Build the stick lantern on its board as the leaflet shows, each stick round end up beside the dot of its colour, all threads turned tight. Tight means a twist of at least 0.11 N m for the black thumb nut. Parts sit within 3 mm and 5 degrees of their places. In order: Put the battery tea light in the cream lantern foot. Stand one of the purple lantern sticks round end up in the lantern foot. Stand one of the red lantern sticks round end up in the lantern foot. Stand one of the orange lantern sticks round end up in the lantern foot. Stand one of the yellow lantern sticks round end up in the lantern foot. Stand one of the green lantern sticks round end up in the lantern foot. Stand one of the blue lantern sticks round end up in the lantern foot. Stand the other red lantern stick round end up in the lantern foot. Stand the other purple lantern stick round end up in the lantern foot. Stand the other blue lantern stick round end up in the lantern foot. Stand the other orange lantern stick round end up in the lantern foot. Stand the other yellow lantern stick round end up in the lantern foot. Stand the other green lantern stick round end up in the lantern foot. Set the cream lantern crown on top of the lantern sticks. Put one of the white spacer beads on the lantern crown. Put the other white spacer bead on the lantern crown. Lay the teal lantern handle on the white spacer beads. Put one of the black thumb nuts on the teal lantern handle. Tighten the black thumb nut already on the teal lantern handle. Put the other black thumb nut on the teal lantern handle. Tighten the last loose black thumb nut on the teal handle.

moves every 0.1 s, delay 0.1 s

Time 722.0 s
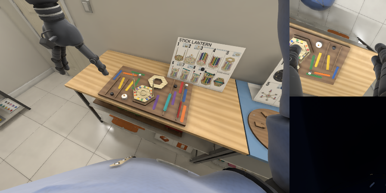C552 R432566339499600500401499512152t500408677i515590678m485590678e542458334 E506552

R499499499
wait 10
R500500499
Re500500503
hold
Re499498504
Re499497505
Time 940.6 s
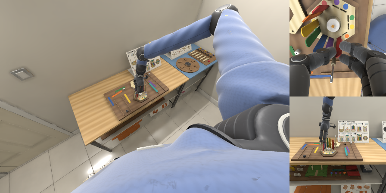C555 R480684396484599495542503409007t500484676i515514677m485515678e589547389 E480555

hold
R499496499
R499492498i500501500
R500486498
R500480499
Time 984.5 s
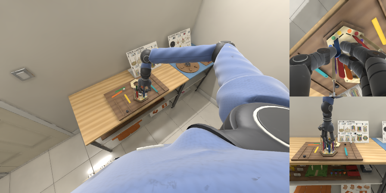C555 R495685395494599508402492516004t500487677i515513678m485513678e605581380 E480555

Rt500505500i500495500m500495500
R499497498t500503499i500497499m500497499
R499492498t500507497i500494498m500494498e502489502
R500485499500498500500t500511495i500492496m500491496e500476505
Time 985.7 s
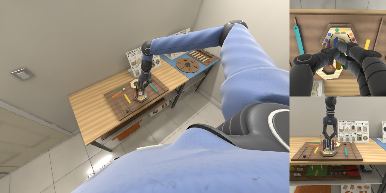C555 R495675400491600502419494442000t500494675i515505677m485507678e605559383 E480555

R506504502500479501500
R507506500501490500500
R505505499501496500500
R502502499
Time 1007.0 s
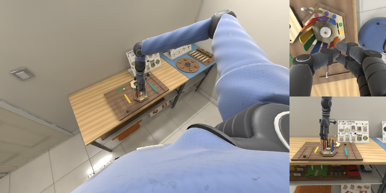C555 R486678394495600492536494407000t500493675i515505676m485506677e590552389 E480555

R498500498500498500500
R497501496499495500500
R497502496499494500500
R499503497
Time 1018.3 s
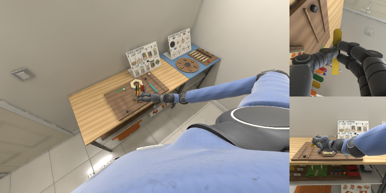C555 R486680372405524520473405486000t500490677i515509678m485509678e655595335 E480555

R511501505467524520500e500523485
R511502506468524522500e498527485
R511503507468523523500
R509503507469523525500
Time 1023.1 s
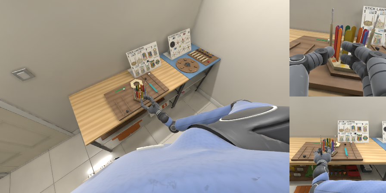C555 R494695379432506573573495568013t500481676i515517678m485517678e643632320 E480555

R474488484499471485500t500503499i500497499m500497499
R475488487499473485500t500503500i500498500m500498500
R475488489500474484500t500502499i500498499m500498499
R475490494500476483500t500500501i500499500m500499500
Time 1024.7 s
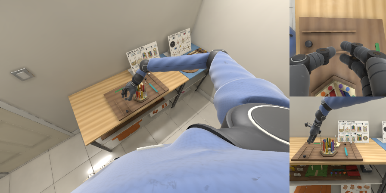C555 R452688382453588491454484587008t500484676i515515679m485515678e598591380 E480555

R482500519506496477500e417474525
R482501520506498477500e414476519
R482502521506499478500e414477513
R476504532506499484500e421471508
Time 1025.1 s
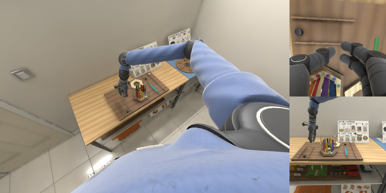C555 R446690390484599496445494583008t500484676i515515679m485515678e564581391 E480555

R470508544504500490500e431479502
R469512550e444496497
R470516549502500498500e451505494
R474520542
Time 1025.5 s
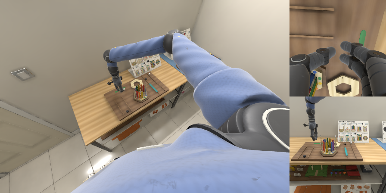C555 R436695408500600500444500583008t500484676i515515679m485515678e537573392 E480555

R479522532
R488522518
R494519506
R499511500
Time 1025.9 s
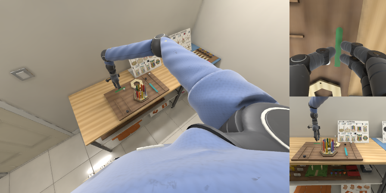C555 R427704423501600500444501583008t500484676i515515679m485515678e522578389 E480555

hold
R499498499
hold
hold
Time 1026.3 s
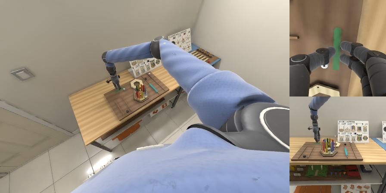C555 R427707423501600501444499583008t500484676i515515679m485515678e521580388 E480555

hold
R500500498
R500501498
R500502498
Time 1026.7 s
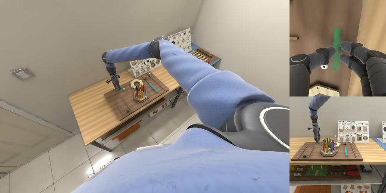C555 R427708423501600501444499583008t500484676i515515679m485515678e521580388 E480555

R500503498
R500504499
R499505499
R499505498
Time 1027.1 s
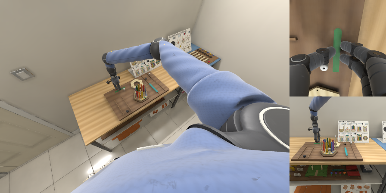C555 R427710423500600501444499583008t500484676i515515679m485515678e521581388 E480555

R500504498
R500504499
R500504499
R500504499
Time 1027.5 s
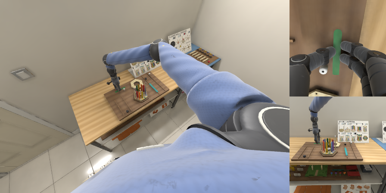C555 R427712423501600501444499583008t500484676i515515678m485515678e520583388 E480555

R500498499
hold
hold
hold
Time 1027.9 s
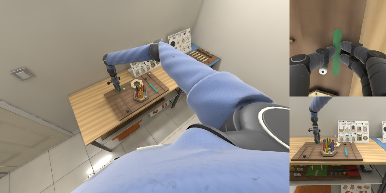C555 R427712423500600501444499583008t500484676i515515678m485515678e520583387 E480555

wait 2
Rt500504501i500494500m500494500
hold
Rt500505500i500494499
Rt500502499i500498499m500498499
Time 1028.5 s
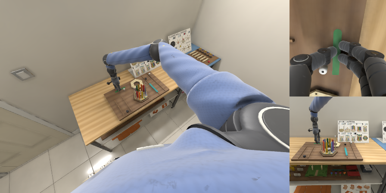C555 R427712423500600501444499583000t500488677i515510679m485510678e520583387 E480555

Rt500505498i500496499m500496499
Rt500507497i500495498m500495498
Rt500508497i500494498m500494498
R500495498
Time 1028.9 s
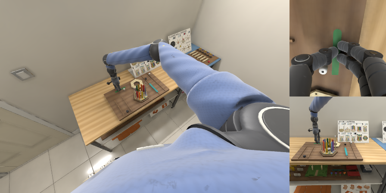C555 R427712423500600501444499583000t500490676i515509678m485509678e520583387 E480555

R500491498
R500486499
R500485499
R499490499
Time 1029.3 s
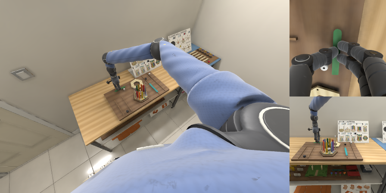C555 R427708423500600501444499583000t500490676i515509678m485509678e521581388 E480555

hold
hold
hold
R501490496
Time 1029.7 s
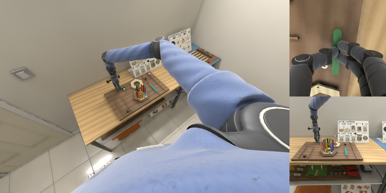C555 R427707423500600501444499583000t500490676i515509678m485509678e521580388 E480555

R503481492
R512474480
R521472465e532488508
R526476455e536489507
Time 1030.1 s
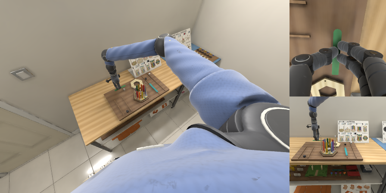C555 R431699417500600502444499583000t500490676i515509678m485509678e527577390 E480555

R528481451499500500500e535486506
R529485451497501505500e547491505
R529487453495501510500
R525492463494502516500
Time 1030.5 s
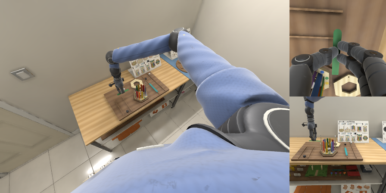C555 R443691397495600501444496583000t500490676i515509678m485509678e546571393 E480555

R519495474494504519500
R516496479493505521500
R515496479494506522500e581523477
R517497479495508523500
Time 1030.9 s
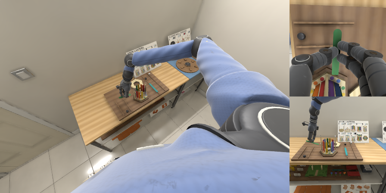C555 R450688385467594495452488587000t500490676i515509678m485509678e578578389 E480555

R518496480495509523500
R520496480495510523500
R521497481496512523500
R523498482497513524500
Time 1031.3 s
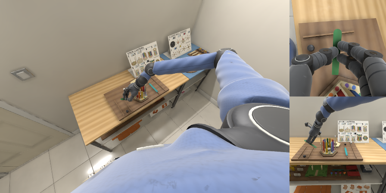C555 R457686377439579497470480593000t500490676i515509678m485509678e611589375 E480555

R524498484497514523500e564518448
R525497488498516522500e556514450
R526498490499517521500e548514451
R527500493499518520500e540515454
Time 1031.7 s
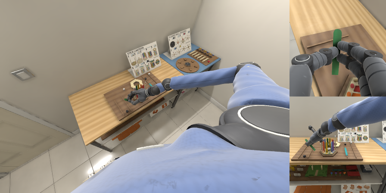C555 R467685372418557510497478598000t500490676i515509678m485509678e636596355 E480555

R528501500500520520500e531517458
R528502505500521520500e522521462
R528502509501523519500e514525467
R527503513502526518500
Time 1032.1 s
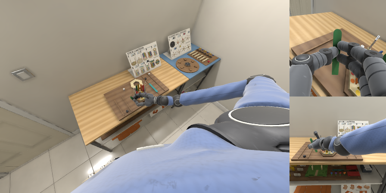C555 R478684374412533534531484594000t500490676i515509678m485509678e649603338 E480555

R526504516502527518500
R527504519503530518500
R528505521504533517500
R527508522504527513500e477549478
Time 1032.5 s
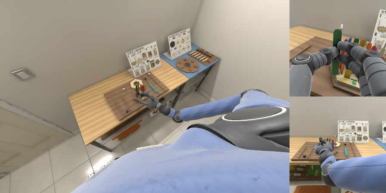C555 R491685383427511568568494574000t500490676i515509678m485509678e648619326 E480555

R525510521503519508500e484530488
R515510517502511504500
R504511510
R500508505
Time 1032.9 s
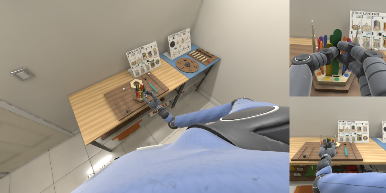C555 R500689392443502582582500557000t500490676i515509678m485509678e642632321 E480555

hold
hold
hold
R499499500
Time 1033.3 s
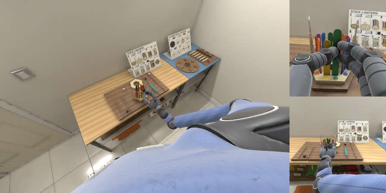C555 R500690393444502583583500556000t500490676i515509678m485509678e641634320 E480555

R497499501
R497501502
R498503501
R499504499
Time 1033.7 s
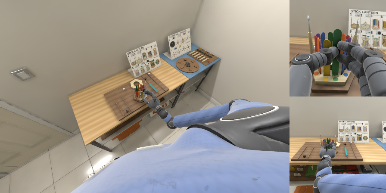C555 R499691394444502583583500556000t500490676i515509678m485509678e640635321 E480555

R500504498
R500504499
R500504499
R499504499
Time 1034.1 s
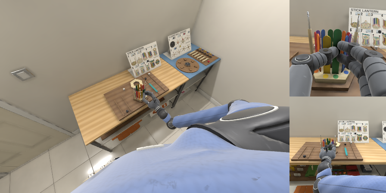C555 R499693394444502583583500556000t500490676i515509678m485509678e639636320 E480555

R499504499
R499504499
R500504499
R500504499
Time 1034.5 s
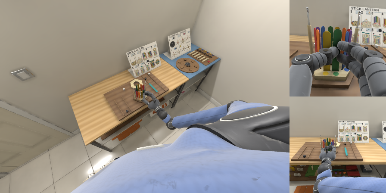C555 R499696394444502583583500556000t500490676i515509678m485509678e638637320 E480555

R499502498
R499500498
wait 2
Rt500506497i500495498m500495498
Rt500502499i500498499m500498499
Rt500498500i500502500m500502500
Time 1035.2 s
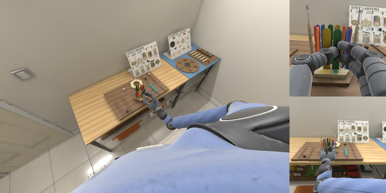C555 R499697394444502583583500556000t500490676i515509678m485509678e638638319 E480555

Rt500496500i500503500m500504500
Ri500504500
hold
R500497498i500501500m500501500
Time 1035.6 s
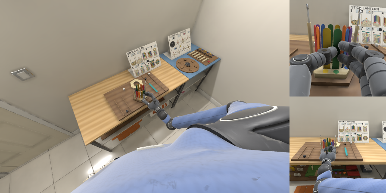C555 R499697394444502583583500556002t500487676i515511678m485511678e638638319 E480555

R501496496
R503495495
R504494494
R507492495500499499500e509488502
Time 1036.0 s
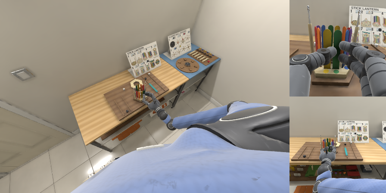C555 R500696392444502583583500556004t500486676i515512678m485512678e639637319 E480555

R513491500501498498500e514481505
R517491506502495495500t500492500i500509500m500509500
R519492509503492492500t500483500i500517500m500517500
R520492510504490490500t500476500i500524500m500524500
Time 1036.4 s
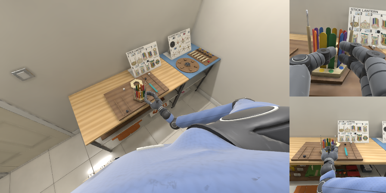C555 R505693393441503581581496559006t500485676i515513678m485514678e644630320 E480555

R519492509505488488500t500473500i500527500m500527500
R517492510505486487500t500473500i500528500m500528500
R516493510506486487500t500473500i500529500m500528500
R516493510506486487500t500474500i500529500m500528500
